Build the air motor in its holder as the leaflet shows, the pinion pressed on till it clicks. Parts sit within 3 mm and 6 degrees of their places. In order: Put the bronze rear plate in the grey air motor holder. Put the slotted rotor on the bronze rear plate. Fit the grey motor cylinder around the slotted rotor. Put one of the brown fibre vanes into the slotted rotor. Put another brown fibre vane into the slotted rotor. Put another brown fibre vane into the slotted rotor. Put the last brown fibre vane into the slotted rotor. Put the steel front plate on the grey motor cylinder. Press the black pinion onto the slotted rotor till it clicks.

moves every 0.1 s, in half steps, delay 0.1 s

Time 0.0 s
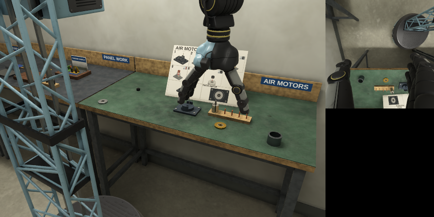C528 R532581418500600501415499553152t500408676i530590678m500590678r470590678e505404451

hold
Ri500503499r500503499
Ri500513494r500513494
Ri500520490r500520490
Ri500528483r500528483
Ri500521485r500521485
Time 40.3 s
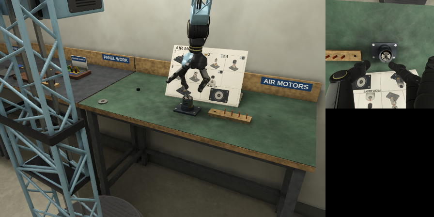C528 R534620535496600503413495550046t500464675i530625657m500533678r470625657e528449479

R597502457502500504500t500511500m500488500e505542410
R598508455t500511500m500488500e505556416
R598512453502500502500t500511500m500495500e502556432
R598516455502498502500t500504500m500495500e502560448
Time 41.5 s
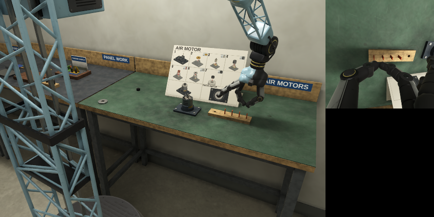C528 R591631510488599506413486548000t500486674i530622659m500506674r470622659e529487451

R510524496
R502512500
Rm500502501
R500500500
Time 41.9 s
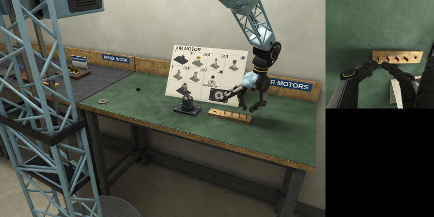C528 R593636509488599507413487548008t500483676i530624657m500514677r470624657e529493453

hold
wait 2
R498512502e498516498
R498524504
R500530502
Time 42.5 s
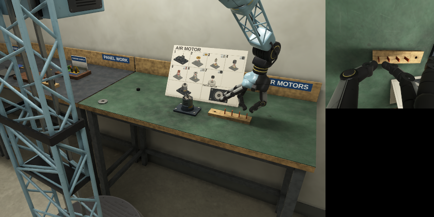C528 R593636509489599506413487548009t500483676i530624658m500515678r470625657e529494453

R502524502
R498520500
R500512500
R500506500
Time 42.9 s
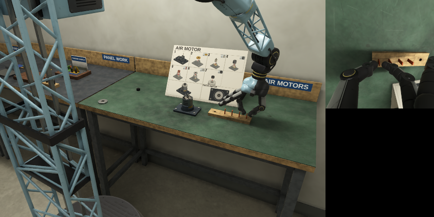C528 R593642509488599506413487548009t500483676i530624658m500515678r470625657e528499454

hold
hold
R498500500t500501500m500498500
Rt500505500m500495500
Rm500495500
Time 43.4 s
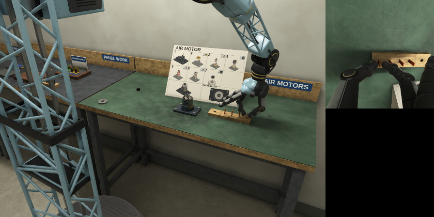C528 R593643509489599506413487548008t500483676i530624658m500514678r470625657e528499455

Rt500505500m500495500
Rt500505500m500495500
Rt500502499m500495498
Rt500507497i500497502m500487494r500495504
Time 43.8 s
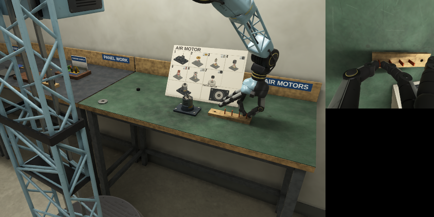C528 R593643509489599506413487548000t500488676i530624658m500511679r470625657e528499455

Rt500512494i500494505m500479489r500493506
Rt500514493i500491507m500478488r500493506
R500496500t500515493i500493505m500477488r500492506
R500484500i500495504m500478489r500492506
